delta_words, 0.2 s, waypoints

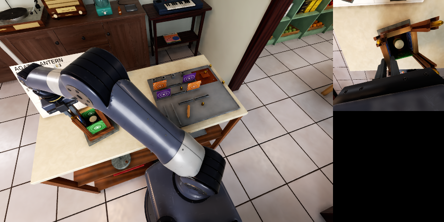R -419 561 351, 0 100 0, 83 0 55, 13. Base. Camera 757, 0 84 55, 100 0 0

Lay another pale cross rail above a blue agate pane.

R down 32 tipaway 0 close 13 B500500500
